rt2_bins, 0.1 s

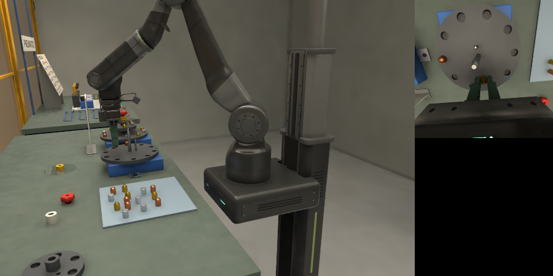R 443 -279 105, 0 1 -100, 0 100 1, 14. Base. Camera 503 847 417, -33 -90 -27, -94 34 -2

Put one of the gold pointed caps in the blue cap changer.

0 129 111 128 128 128 128 236 128 128 128
